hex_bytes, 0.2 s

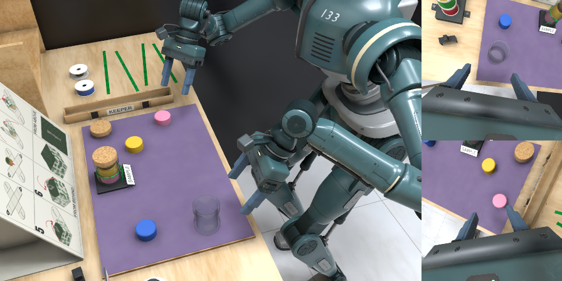R -117 735 1014, -28 87 -41, -79 3 61, 63. L 43 730 630, -52 85 -11, -22 -1 98, 89. Base. Camera 1714, -2 68 73, 100 3 0

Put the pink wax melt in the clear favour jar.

82E87186B7257048F070F84286E84780B76C83230E800800800
